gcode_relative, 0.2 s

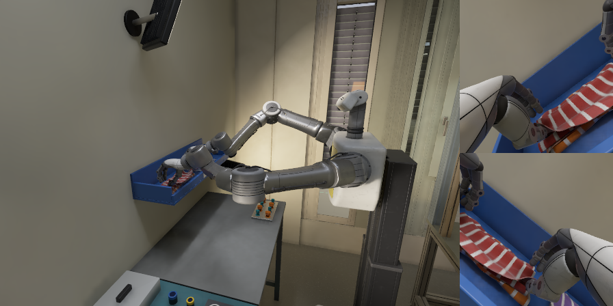R 840 26 387, 39 7 -92, 90 16 40, 24, tips 15 30 134, 25 72 136, 6 69 135, -12 70 132. L 840 235 388, 41 -2 -91, -91 4 -41, 26, tips 15 -30 134, 25 -72 136, 7 -73 136, -11 -69 131. Base. Camera 216 1178 831, 31 -91 -28, -95 -32 -1

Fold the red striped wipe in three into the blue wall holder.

T1 G91 G1 X-3.7 Y0.1 Z1.6 A0.0 B0.0 C0.0 S31.5
T1 M100 (thumb) -0.1 2.2 0.4
T1 M100 (index) 0.9 -2.7 0.4
T1 M100 (middle) 0.0 -1.1 0.7
T1 M100 (ring) 0.0 2.6 -0.5
T2 G91 G1 X-4.6 Y0.2 Z0.5 A0.0 B0.0 C0.0 S31.2
T2 M100 (thumb) 0.0 -1.9 0.1
T2 M100 (index) 0.1 4.2 -0.3
T2 M100 (middle) 0.2 1.7 0.6
T2 M100 (ring) 0.0 -4.6 0.1
